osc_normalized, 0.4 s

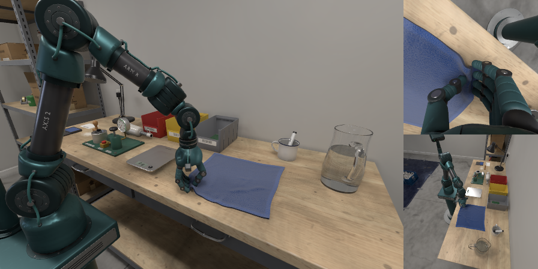R 337 -302 20, 1 0 -100, -58 81 0, 12, tips 0 -18 144, 35 10 146, 12 12 146, -12 12 146, -35 10 146. Camera -130 -651 423, 79 50 -35, 53 -85 -2

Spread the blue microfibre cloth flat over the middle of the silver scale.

[-0.005, 0.002, 0.005, 0.000, 0.000, 0.000, 1.00, 0.000, 0.025, 0.001, 0.000, -0.034, 0.001, 0.000, -0.027, 0.001, 0.000, -0.027, 0.001, 0.000, -0.034, 0.001]
